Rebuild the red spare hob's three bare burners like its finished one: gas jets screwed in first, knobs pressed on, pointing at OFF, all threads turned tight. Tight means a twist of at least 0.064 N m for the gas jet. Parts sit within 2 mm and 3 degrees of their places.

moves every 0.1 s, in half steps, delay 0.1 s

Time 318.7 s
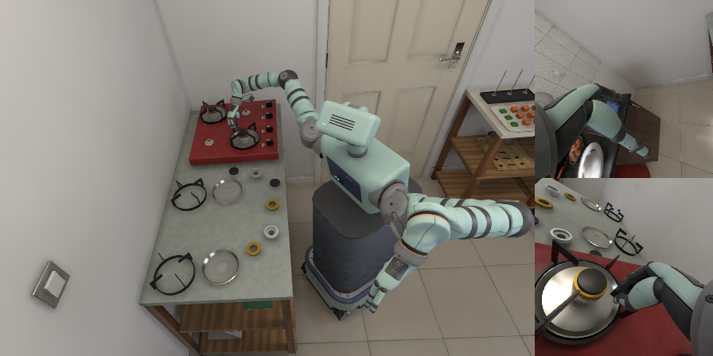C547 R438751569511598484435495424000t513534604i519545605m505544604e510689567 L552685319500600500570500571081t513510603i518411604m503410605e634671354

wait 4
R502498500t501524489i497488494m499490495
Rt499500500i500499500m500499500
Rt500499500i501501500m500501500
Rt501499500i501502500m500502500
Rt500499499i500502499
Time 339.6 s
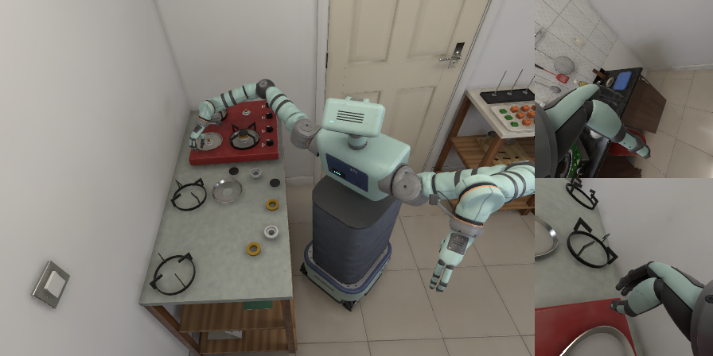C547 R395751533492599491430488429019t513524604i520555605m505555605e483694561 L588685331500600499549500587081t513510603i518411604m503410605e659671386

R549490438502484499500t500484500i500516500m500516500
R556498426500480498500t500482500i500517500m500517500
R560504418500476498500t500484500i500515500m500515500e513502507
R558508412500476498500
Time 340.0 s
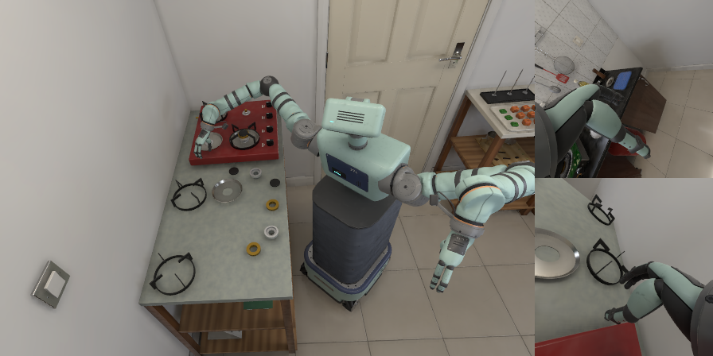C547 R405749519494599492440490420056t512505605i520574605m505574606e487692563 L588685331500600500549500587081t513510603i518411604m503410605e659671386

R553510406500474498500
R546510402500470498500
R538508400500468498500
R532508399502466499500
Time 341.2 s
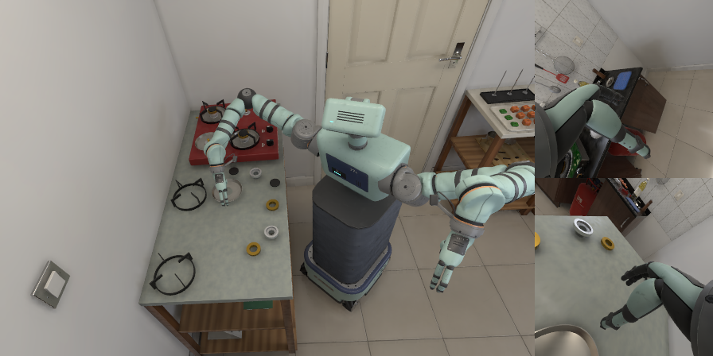C547 R435757454501600495512495401071t512497605i520581605m505581605e463692542 L588685331500600500549500587081t513510603i518411604m503410605e659671386

R572506421502464500500
R579506427502464500500
R585506435502464500500
R589506442500466500500
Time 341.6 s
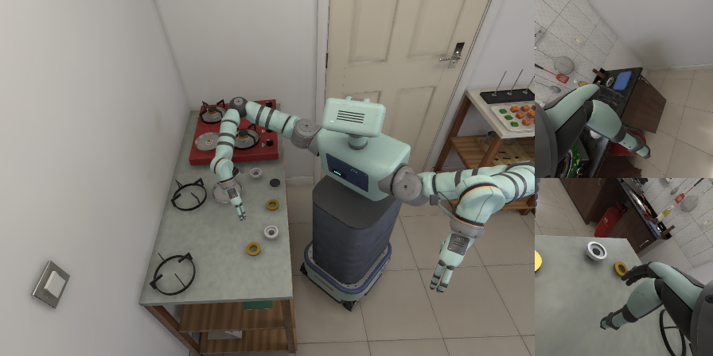C547 R452759437501600498539498408071t512497605i520581605m505581605e454693528 L588685331500600500549500587081t513510603i518411604m503410605e659671386

R592508449500466500500e479502430
R590508455502466500500e482498427
R584508462502470500500
R568510468500476500500
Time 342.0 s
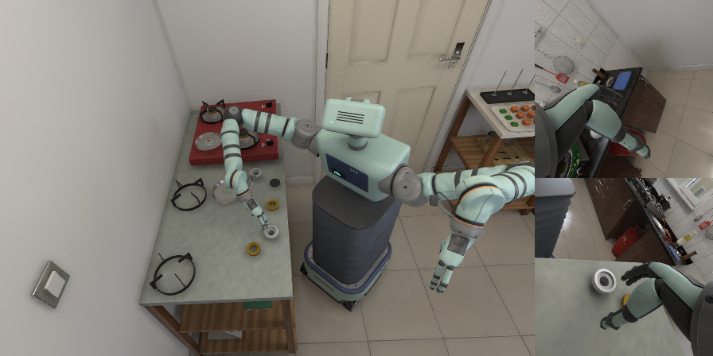C547 R471761426501600500561500421071t512497605i520581605m505581605e450693513 L588685331500600500549500587081t513510603i518411604m503410605e659671386

R553514479500480500500
R530518489500488500500
R509518498
R501510502498498500500
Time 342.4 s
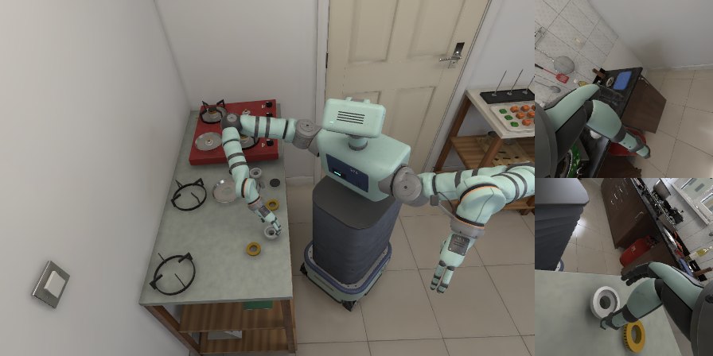C547 R481765421500600501571500429071t512497605i520581605m505581605e448695502 L588686331500600500549500587081t513510603i518411604m503410605e659671386

hold
hold
hold
hold
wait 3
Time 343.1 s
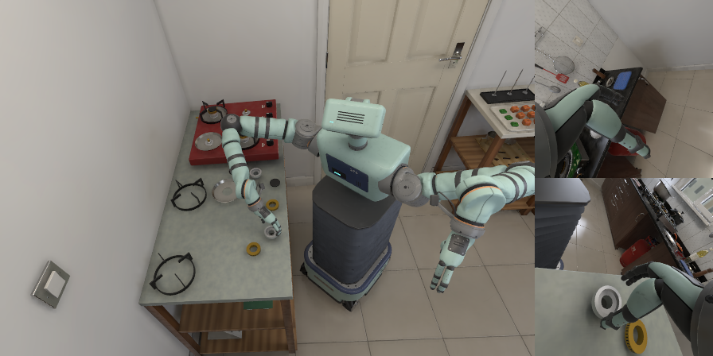C547 R481766421501600500571500430071t512497605i520581605m505581605e448696502 L588686331500600500549500587081t513510603i518411604m503410605e659671386

hold
hold
R500498502
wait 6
R501508502
R501518502
R500526502500500502500
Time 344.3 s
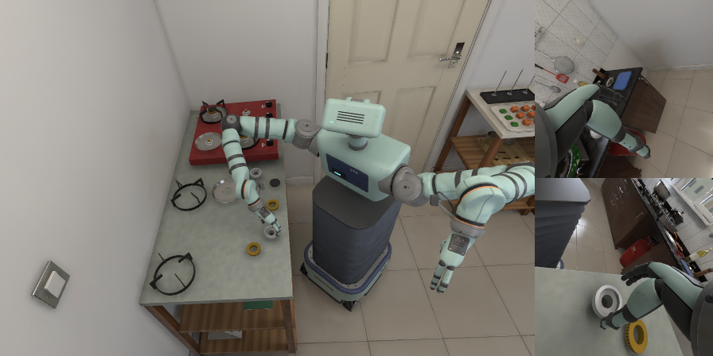C547 R481767421501600500571500430071t512497605i520581605m505581605e448696502 L588685331500600500549500587081t513510603i518411604m503410605e659671386

R500528500t500502500i500497500m500498500
R501522502t500504500i500495500m500495500
R500514502t500504500i500495500
R500506502t500504500i500495500m500495500
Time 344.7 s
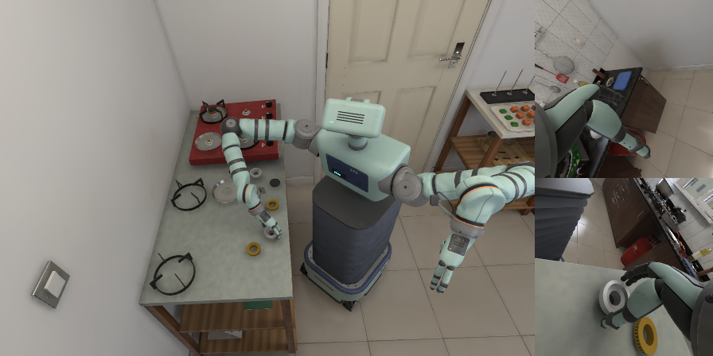C547 R481774421500600500571500430067t513499605i520578605m505579605e447699500 L588686331500600500549500587081t513510603i518411604m503410605e659671386

Rt500504500i500495500m500495500
Rt500504500i500495500m500495500
Rt500504500i500495500m500495500
Rt500504500i500495500m500495500
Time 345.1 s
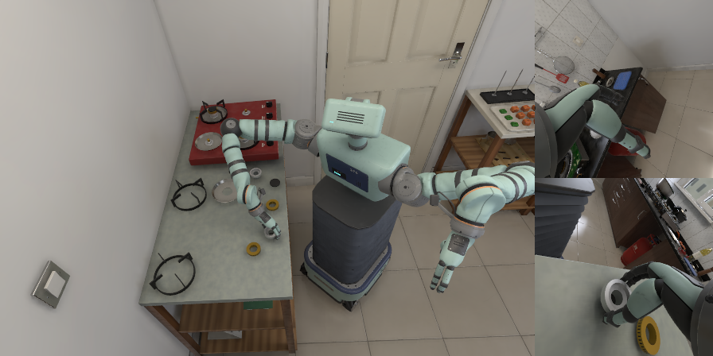C547 R480775421500600500571500430056t513504605i520572605m505572605e447699500 L588685331500600500549500587081t513510603i518411604m503410605e659671386

Rt500499500i500501500m500495500
Rt500505500i500498500m500498499
Rt501516499i499493499m500495498
Rt501526497i499488499m500490498
Rt501526497i499488499m500489498
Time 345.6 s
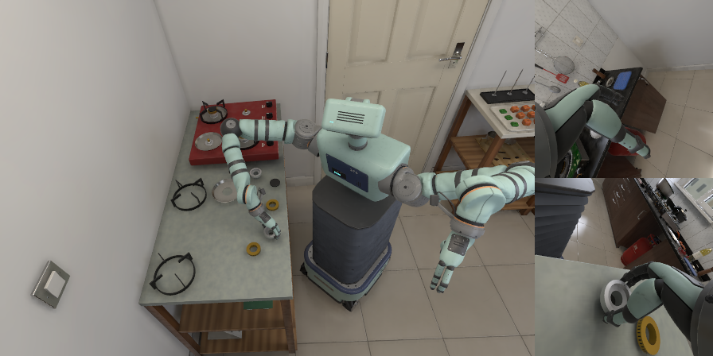C547 R480775421500600500571500430052t513505605i520570605m505570605e447699500 L588686331500600500549500587081t513510603i518411604m503410605e659671386

R501494502t501526496i499486499m500487498
R500484502500502500500m500486497
R495472505500506500500t502526496
R478468515500510500500
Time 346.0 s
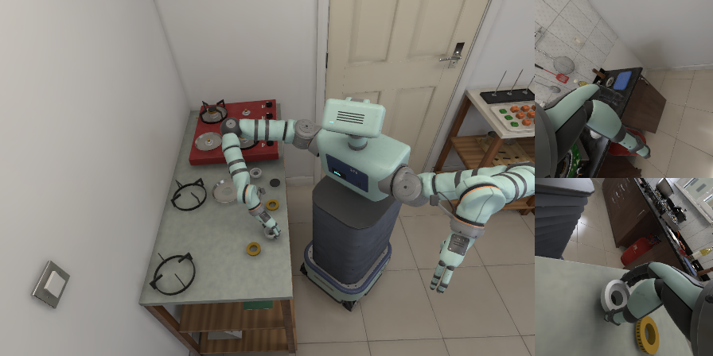C547 R480773421500600500571500429050t512507605i521569606m505569605e447699500 L588686331500600500549500587081t513510603i518411604m503410605e659671386

R456468526500516500500
R434472539500524500500
R418476547500528500500
R410480553500530500500
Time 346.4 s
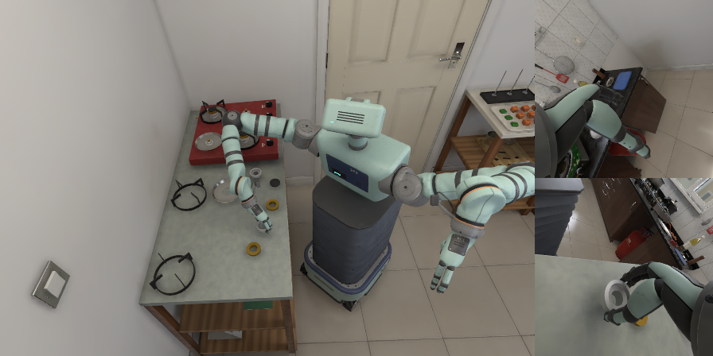C547 R471767426500600500561500421050t513506605i521569606m506569605e449696511 L588686331500600500549500587081t513510603i518411604m503410605e659671386

R409482557500530500500
R414484562500530500500
R420484570500532500500
R428484580502532500500
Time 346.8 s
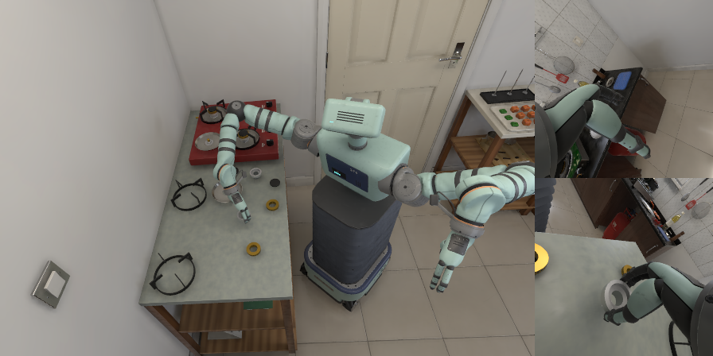C547 R451764438500600499541499409050t513506605i521569606m506569605e453695526 L588685331500600500549500587081t513510603i518411604m503410605e659671386

R434484586501532502500
R444484591501534502500
R453484595500534500500
R458484601500534500500
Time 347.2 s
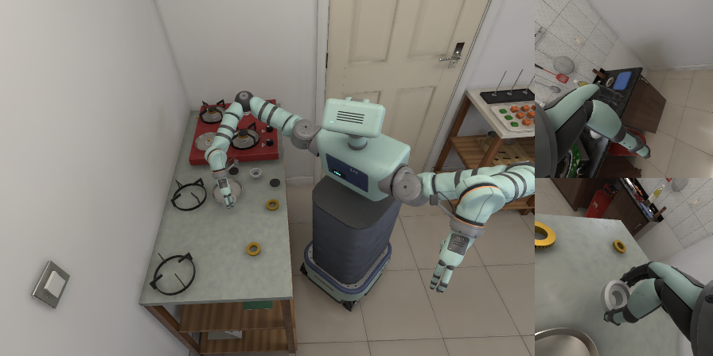C547 R435761457500600500517500401050t513506605i521569606m506569605e462693541 L588685331500600500549500587081t513510603i518411604m503410605e659671386

R461484602502534500500
R467484603502532500500e553500551
R471484604500532500500
R477482606500532500500
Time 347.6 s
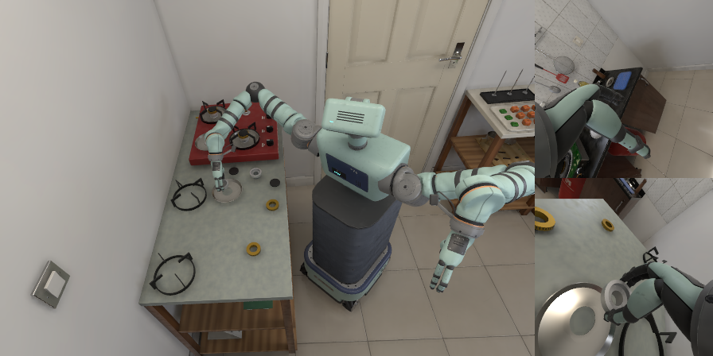C547 R426758480500600500491500400050t513506605i521569606m506569605e474691553 L588685331500600500549500587081t513510603i518411604m503410605e659671386

R481482607502532500500
R487480606502530500500
R491480607502528500500e555500529
R489480607500530500500e548502523
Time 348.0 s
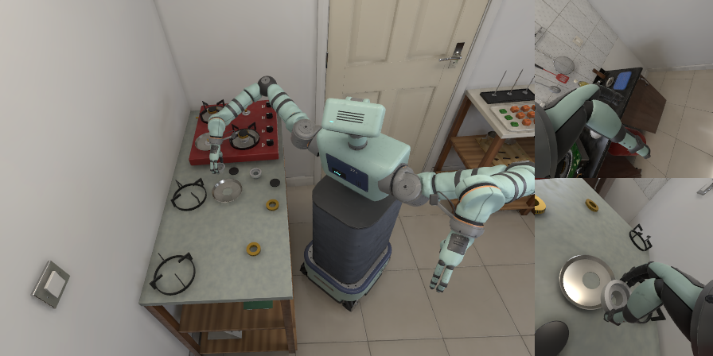C547 R421755503500600500467500406050t513506605i521569606m506569605e487690562 L588685331500600500549500587081t513510603i518411604m503410605e659671386

R483482605500530500500e537500516
R475482603502526500500e520500509
R467480603502522500500e505502503
R460480599502518500500e490504498
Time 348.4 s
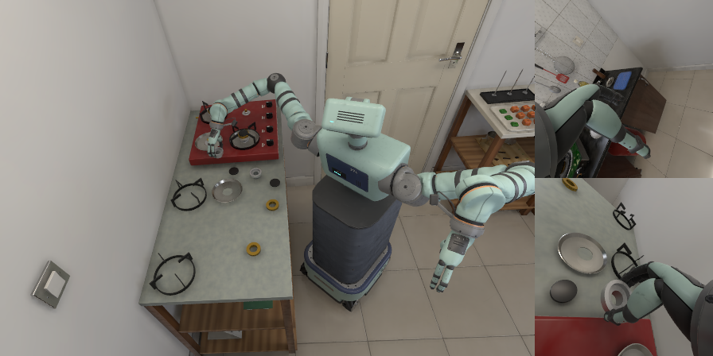C547 R417751527500600500447500415050t513506605i521569606m506569605e496691566 L588685331500600500549500587081t513510603i518411604m503410605e659671386

R455482596500518500500e475506492
R452486589500518500500e466506487
R454488581502516500500e459508483
R462492569504512501500e461508484
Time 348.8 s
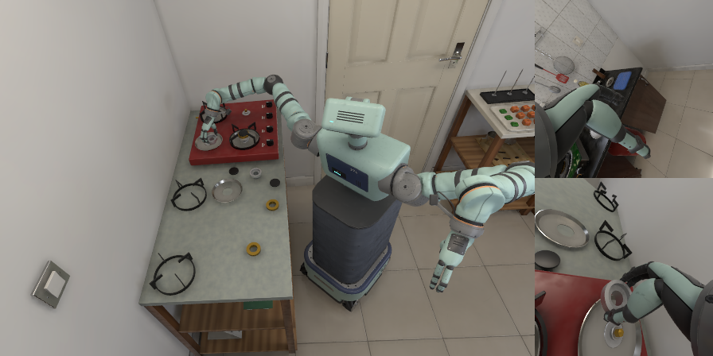C547 R407748548500600499435499424050t513506605i521569606m506569605e491692565 L588685331500600500549500587081t513510603i518411604m503410605e659671386

R470498552502510500500
R484508531502506500500
R495516511t503526496i498487498
R500508502501502502500
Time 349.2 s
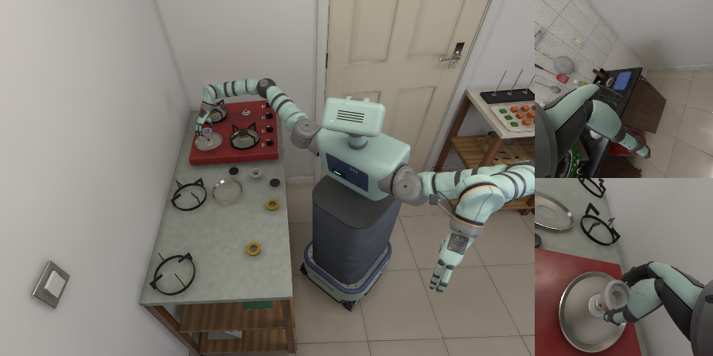C547 R400749560501600500430500429050t513506605i521569606m506569605e484694562 L588685331500600500549500587081t513510603i518411604m503410605e659671386

R500500498
R502496499
hold
hold
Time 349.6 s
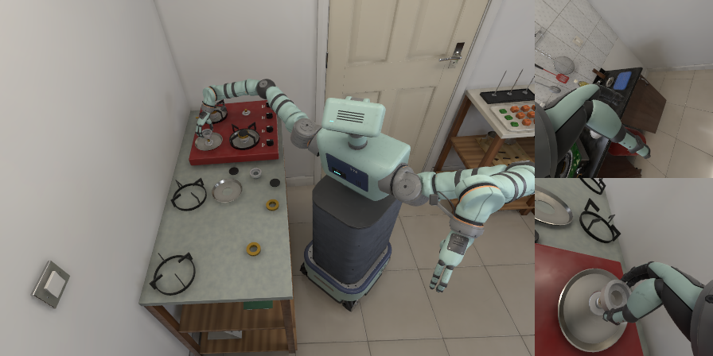C547 R400750560500600500429500429050t514506605i520569605m505569605e484695562 L588685331500600500549500587081t513510603i518411604m503410605e659671386

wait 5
R502496499t500527495m500488497
hold
R504494499
hold
hold
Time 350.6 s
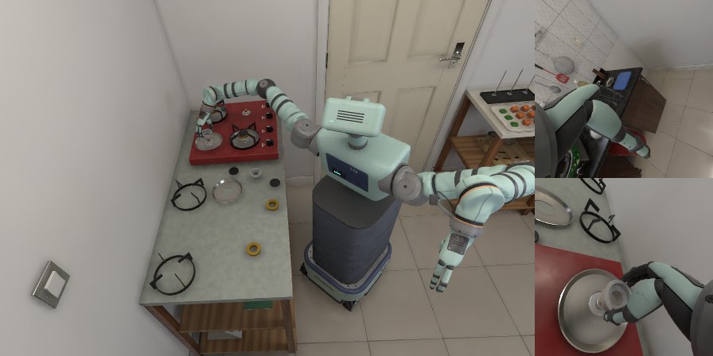C547 R400750560500600500429500429050t513507604i520569605m505569605e484694562 L588685331500600500549500587081t513510603i518411604m503410605e659671386

hold
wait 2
R500508498
R501518496
R500526498
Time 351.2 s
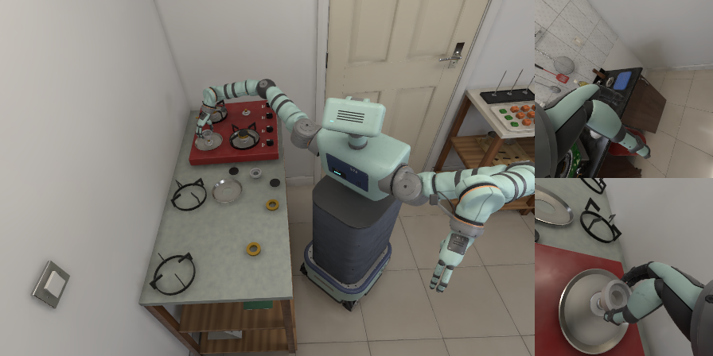C547 R400752560500600500429500429050t513507604i520569605m506569605e484695562 L588685331500600500549500587081t513510603i518411604m503410605e659671386

R502530500
R502524500
R502514499
R502504499
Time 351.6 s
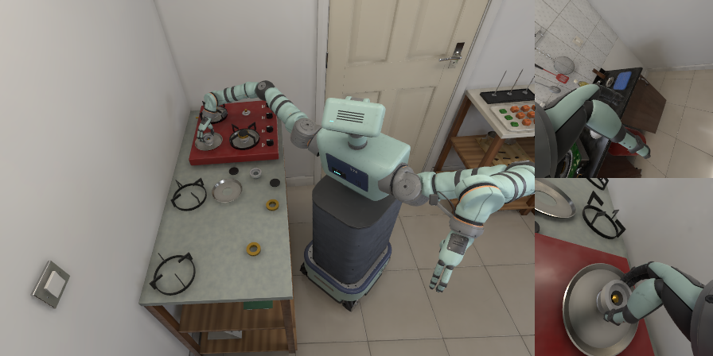C547 R400758560500600500429500429050t513507604i520569605m506569605e483696562 L588685331500600500549500587081t513510603i518411604m503410605e659671386

hold
hold
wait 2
Rt501513499i499493499m500494499
Rt501500500i500499500m500499500
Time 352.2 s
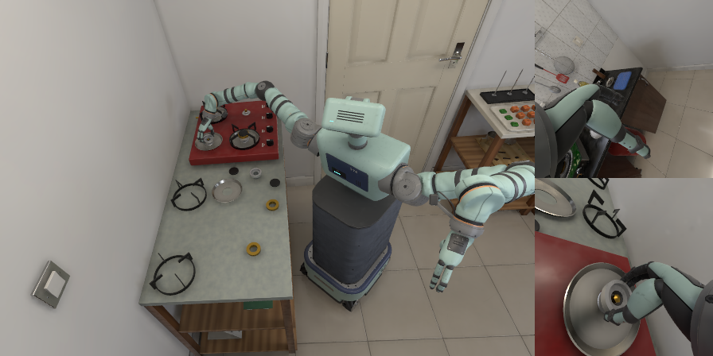C547 R400759560500600500429500429051t513506604i520569605m505569605e483697562 L588685331500600500549500587081t513510603i518411604m503410605e659671386

Rt500499500i500501500m500501500
Rt500499500i500502500m500502500
Rt500499500i500502500m500503500
Rt500498500i500503500m500503500
Rt500494500i500508500m500508500
Rt500495500
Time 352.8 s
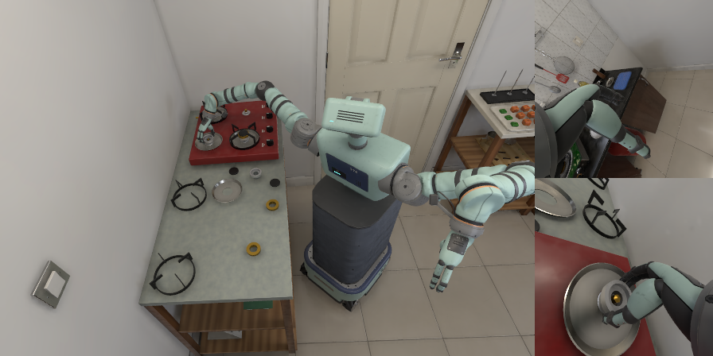C547 R400759559500600500429500429057t513503604i521572605m506572605e483697562 L588685331500600500549500587081t513510603i518411604m503410605e659671386

Rt500497500
Rm500502500
Rt500501500i499501500
hold
R502490500
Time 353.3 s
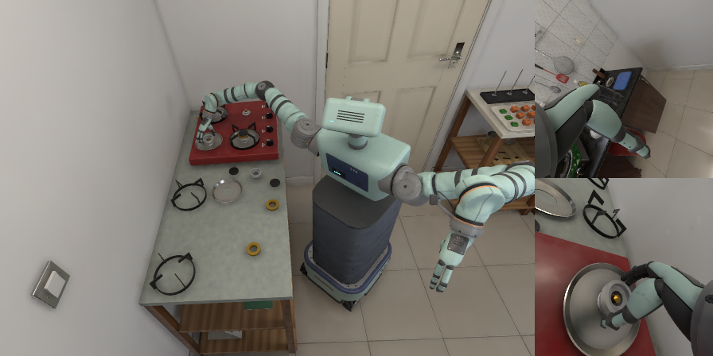C547 R400759560500600500429500429068t513498604i520579605m506579605e483697562 L588685331500600500549500587081t513510603i518411604m503410605e659671386

R502478500
R506468491500498500500t500499500i500501500m500501500
R512464476500494500500
R522470454500492500500
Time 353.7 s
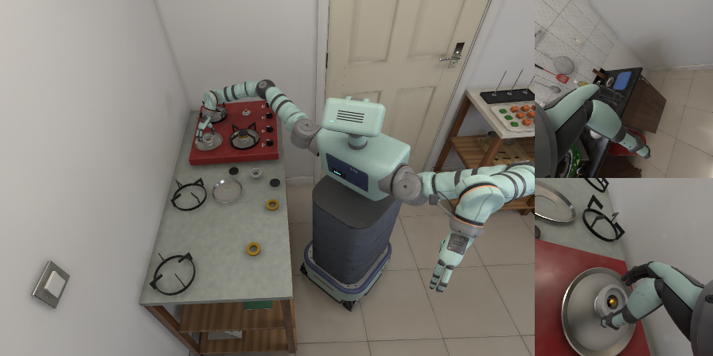C547 R400754558500600500430500428069t513498604i520580605m506580605e484695562 L588685331500600500549500587081t513510603i518411604m503410605e659671386

R530484431500488500500e529492514
R536494416500486500500e530494512
R537500406498484500500e521494507
R538504402498482500500e512494503
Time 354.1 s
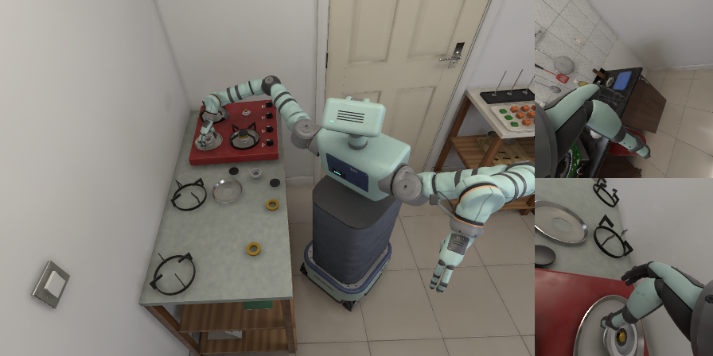C547 R407752542500600501437501422070t513498604i520581605m506580605e490693564 L588685331500600500549500587081t513510603i518411604m503410605e659671386

R536506402498482500500e502494499
R532506401498482500500e491496494
R528506400498480500500e482498491
R526508399498478500500
